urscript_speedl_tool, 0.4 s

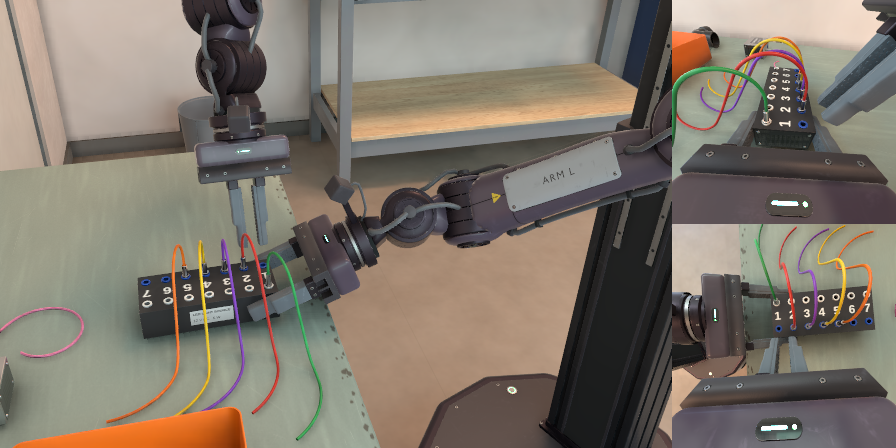R -101 483 733, 11 91 -41, -97 0 -26, 13. L -96 529 684, -90 35 -24, -26 0 97, 70. Base. Camera 550, 0 53 85, 100 -1 0

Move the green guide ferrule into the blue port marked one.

speedl(in_tool([0.094, -0.014, 0.057, -0.01, -0.01, 0.00]), a=5) # right
rq_move(224) # right
speedl(in_tool([0.000, 0.000, 0.000, 0.00, 0.00, 0.00]), a=5) # left
rq_move(128) # left
set_base([0.000, 0.000, 0.000])
